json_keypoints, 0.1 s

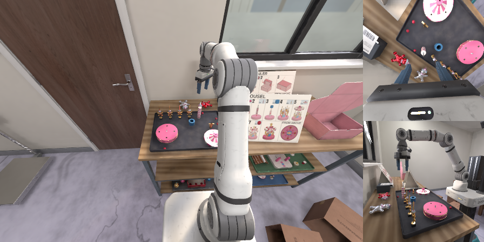R 683 -11 250, -1 0 -100, -68 73 0, 65. Base. Camera 5 147 651, 71 -3 -71, -4 -100 0
{"arm": {"points": [684.2, -10.5, 370.4, 712.4, -41.7, 250.3, 654.5, 20.0, 250.5]}, "base": [0.0, 0.0, 0.000]}

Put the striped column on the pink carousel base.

{"arm": {"points": [684.4, -10.5, 350.2, 712.6, -41.7, 230.1, 654.8, 20.0, 230.3]}, "base": [0.1, 0.0, 0.000]}
